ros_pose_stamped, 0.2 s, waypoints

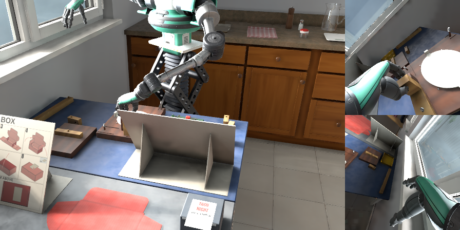R 399 -332 1158, 0 -1 -100, 98 21 0, 96, tips 15 -12 123, 21 106 124, 4 106 125, -13 107 122, -28 104 102. L 540 258 874, 7 -13 -99, -46 88 -15, 17, tips 15 -31 124, 24 -63 125, 5 -62 126, -10 -43 56, -22 -42 51. Base. Camera 1292 1301 1542, -62 -63 -46, -71 70 0
right_pose: {position: {x: 0.3993, y: -0.3322, z: 1.1576}, orientation: {x: 0.630, y: 0.776, z: -0.002, w: 0.003}}
right_gripper: {position: 0.0960}
right_thumb: {thumb_x: 0.0150, thumb_y: -0.0121, thumb_z: 0.1231}
right_index: {index_x: 0.0211, index_y: 0.1057, index_z: 0.1242}
right_middle: {middle_x: 0.0040, middle_y: 0.1063, middle_z: 0.1253}
right_ring: {ring_x: -0.0125, ring_y: 0.1067, ring_z: 0.1216}
right_little: {little_x: -0.0281, little_y: 0.1044, little_z: 0.1022}
left_pose: {position: {x: 0.5401, y: 0.2577, z: 0.8738}, orientation: {x: -0.236, y: 0.969, z: -0.071, w: 0.018}}
left_gripper: {position: 0.0168}
left_thumb: {thumb_x: 0.0151, thumb_y: -0.0307, thumb_z: 0.1240}
left_index: {index_x: 0.0242, index_y: -0.0628, index_z: 0.1253}
left_middle: {middle_x: 0.0054, middle_y: -0.0622, middle_z: 0.1257}
left_ring: {ring_x: -0.0102, ring_y: -0.0429, ring_z: 0.0556}
left_little: {little_x: -0.0220, little_y: -0.0419, little_z: 0.0506}
base: {forward: 0.0000, left: 0.0000, turn_left: 0.000}

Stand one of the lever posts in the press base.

right_pose: {position: {x: 0.3992, y: -0.3324, z: 1.1576}, orientation: {x: 0.630, y: 0.777, z: -0.002, w: 0.003}}
right_thumb: {thumb_x: 0.0149, thumb_y: -0.0120, thumb_z: 0.1231}
left_pose: {position: {x: 0.5402, y: 0.2578, z: 0.8695}, orientation: {x: -0.238, y: 0.969, z: -0.068, w: 0.018}}
left_gripper: {position: 0.0021}
left_thumb: {thumb_x: 0.0167, thumb_y: -0.0537, thumb_z: 0.1160}
left_index: {index_x: 0.0216, index_y: -0.0506, index_z: 0.1213}
left_middle: {middle_x: 0.0055, middle_y: -0.0492, middle_z: 0.1194}
left_ring: {ring_x: -0.0104, ring_y: -0.0431, ring_z: 0.0553}
left_little: {little_x: -0.0214, little_y: -0.0414, little_z: 0.0510}
base: {forward: 0.0001, left: 0.0001, turn_left: 0.000}
